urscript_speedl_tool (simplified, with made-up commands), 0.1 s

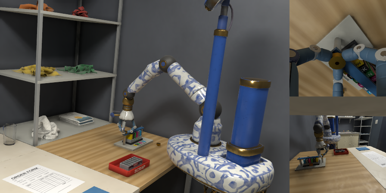R -59 599 1832, 0 100 0, 22 0 98, 20, tips 0 -18 131, 16 7 131, -15 10 132. Base. Camera 687, 2 19 98, 99 -10 0

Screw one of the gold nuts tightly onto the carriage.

speedl(in_tool([0.000, 0.000, 0.000, -0.01, 0.00, 2.16]), a=5)
rq_move(246)
set_thumb([0.000, 0.000, 0.000])
set_index([0.000, 0.000, 0.000])
set_middle([0.000, 0.000, 0.000])
set_base([0.000, 0.000, 0.00])
